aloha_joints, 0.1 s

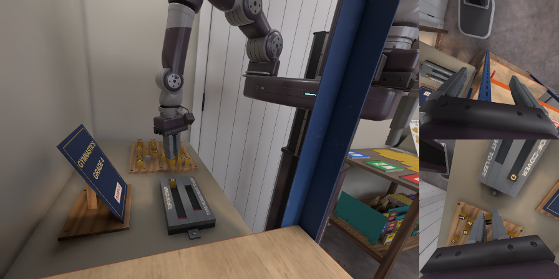R joints 2 55 14 102 3 13 69, 409 -196 929, -8 1 -100, 95 29 -8, 17. L joints 5 5 19 142 -1 13 -5, 269 208 1111, 0 0 -100, 0 100 0, 94. Torso joints 878. Base. Camera 672 307 1166, -60 -74 -30, -79 60 11
[0.090, 0.086, 0.336, 2.484, -0.010, 0.231, -0.081, 1.00, 0.028, 0.966, 0.246, 1.781, 0.048, 0.231, 1.204, 0.18, 0.878, 0.000, 0.000, 0.000]

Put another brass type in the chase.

[0.091, 0.086, 0.336, 2.484, -0.004, 0.231, -0.088, 1.00, -0.093, 1.023, 0.196, 1.684, 0.122, 0.338, 1.535, 0.11, 0.878, 0.000, 0.000, 0.000]
